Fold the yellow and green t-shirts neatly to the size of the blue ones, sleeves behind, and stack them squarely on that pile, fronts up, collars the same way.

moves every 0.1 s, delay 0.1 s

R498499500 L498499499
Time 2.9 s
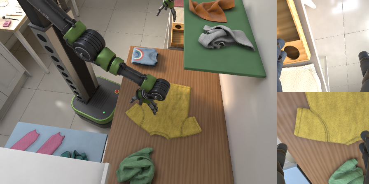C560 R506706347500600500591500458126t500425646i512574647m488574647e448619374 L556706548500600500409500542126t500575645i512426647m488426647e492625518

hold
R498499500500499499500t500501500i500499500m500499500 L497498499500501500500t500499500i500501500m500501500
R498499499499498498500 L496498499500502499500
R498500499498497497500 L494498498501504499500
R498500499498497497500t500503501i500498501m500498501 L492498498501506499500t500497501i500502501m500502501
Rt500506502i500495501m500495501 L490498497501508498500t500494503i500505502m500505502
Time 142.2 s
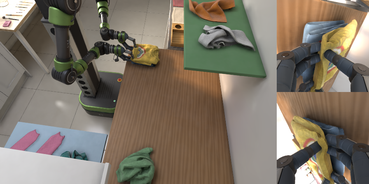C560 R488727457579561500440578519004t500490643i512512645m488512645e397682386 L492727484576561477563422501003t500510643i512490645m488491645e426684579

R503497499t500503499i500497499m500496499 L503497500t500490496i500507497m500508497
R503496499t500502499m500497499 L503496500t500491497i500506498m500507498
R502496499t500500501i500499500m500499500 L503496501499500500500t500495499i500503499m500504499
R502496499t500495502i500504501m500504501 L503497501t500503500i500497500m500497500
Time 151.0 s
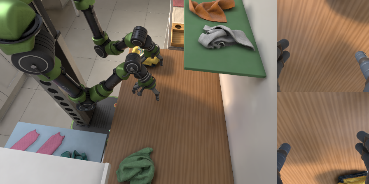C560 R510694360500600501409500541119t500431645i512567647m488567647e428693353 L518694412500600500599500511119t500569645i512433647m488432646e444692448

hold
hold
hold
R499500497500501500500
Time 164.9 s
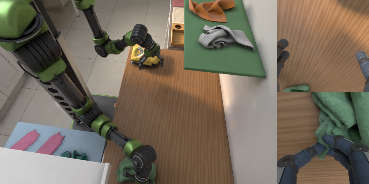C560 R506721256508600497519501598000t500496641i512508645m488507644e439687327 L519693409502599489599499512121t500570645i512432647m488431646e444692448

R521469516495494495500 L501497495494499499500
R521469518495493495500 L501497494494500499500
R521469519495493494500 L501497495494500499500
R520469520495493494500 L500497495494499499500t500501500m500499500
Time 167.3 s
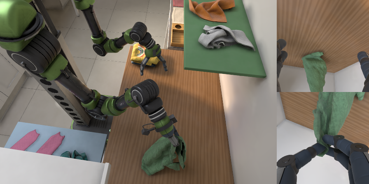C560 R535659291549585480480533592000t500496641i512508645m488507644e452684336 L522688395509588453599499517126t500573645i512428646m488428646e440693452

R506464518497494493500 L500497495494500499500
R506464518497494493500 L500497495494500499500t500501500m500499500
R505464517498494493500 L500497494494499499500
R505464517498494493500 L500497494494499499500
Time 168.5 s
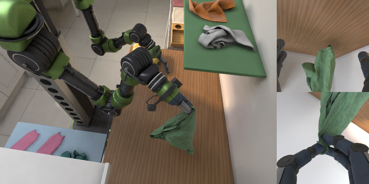C560 R541625307570570485472546584000t500496640i512508645m488507644e469675337 L523685389512577437598500519126t500574645i512426646m488427646e437693453

R501472511499496494500 L500498495496499499500
R501475510499497495500 L500498496496500499500m500499500
R500478508499497496500 L500498497497500499500
R500481507499498496500 L500498498497500499500
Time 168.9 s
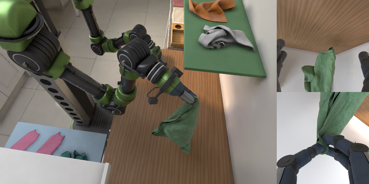C560 R542616310575565487472549583000t500496640i512508645m488507644e473671337 L523685387513573433598500520126t500575645i512426646m488427646e436694454

R499484505500498497500 L500498498m500500501
R499487505500499497500 L499498498498500500500
R499490503500499498500
R499494503
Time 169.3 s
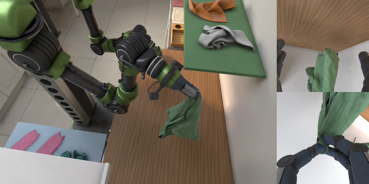C560 R543610312577563488472550582000t500496640i512508645m488507644e476668336 L524684386514571431598500520126t500575645i512426646m488425646e436694454

R499496502
hold
hold
hold
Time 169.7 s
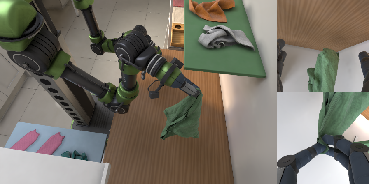C560 R543609312578562489472550582000t500496640i512508645m488507644e477667337 L524684386514571431598500520126t500575645i512426646m488426647e436694454

hold
hold
hold
L499500501
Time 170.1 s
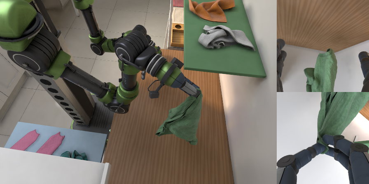C560 R543609312578562489472550582000t500496640i512508645m488507644e477667337 L524684386514571431598500520126t500575645i512426646m488426647e436694454

hold
hold
L499499501
hold
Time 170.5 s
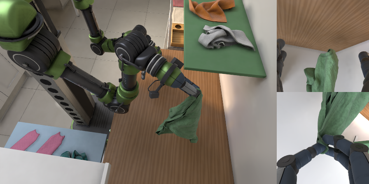C560 R543609312578562489472550582000t500496640i512508645m488507644e477667337 L524684386514571431598500520126t500575645i512426646m488426647e436694454

hold
hold
hold
hold
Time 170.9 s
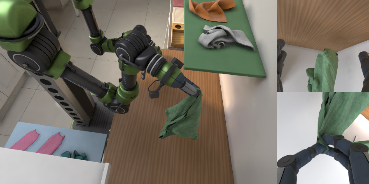C560 R543609312578562489472550582000t500496640i512508645m488507644e477667337 L524684386514571431598500520126t500575645i512426646m488426647e436694454

hold
hold
hold
hold
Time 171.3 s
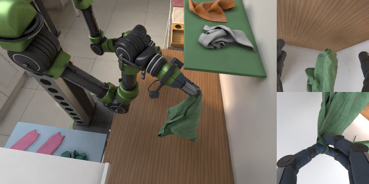C560 R543609312578562489472550582000t500496640i512508645m488507644e477667337 L524684386514571431598500520126t500575645i512426646m488426647e436694454

hold
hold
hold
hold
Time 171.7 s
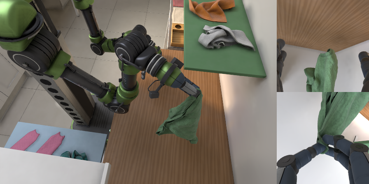C560 R543609312578562489472550582000t500496640i512508645m488507644e477667337 L524684386514571431598500520126t500575645i512426646m488426647e436694454

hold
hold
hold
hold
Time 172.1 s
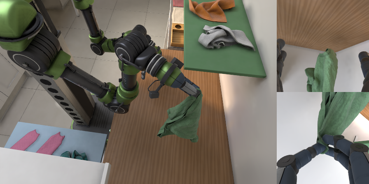C560 R543609312578562489472550582000t500496640i512508645m488507644e477667337 L524684386514571431598500520126t500575645i512426646m488426647e436694454

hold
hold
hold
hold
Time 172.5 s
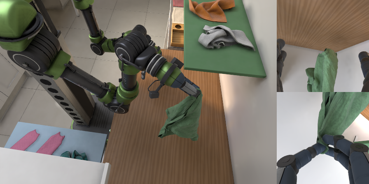C560 R543609312578562489472550582000t500496640i512508645m488507644e477667337 L524684386514571431598500520126t500575645i512426646m488426647e436694454

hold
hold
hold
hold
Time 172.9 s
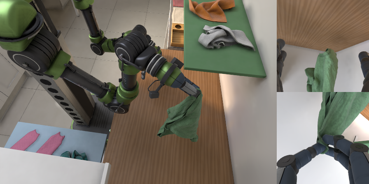C560 R543609312578562489472550582000t500496640i512508645m488507644e477667337 L524684386514571431598500520126t500575645i512426646m488426647e436694454

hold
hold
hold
R499499500
R500499499
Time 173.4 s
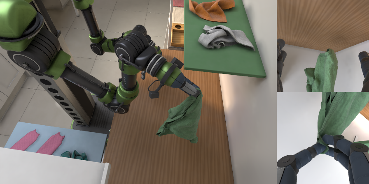C560 R543609312578562489472550582000t500496640i512508645m488507644e477667337 L524684386514571431598500520126t500575645i512426646m488426647e436694454

R501499498
R502499495500499500500
R504499491 L498500501
R506500487499498500500
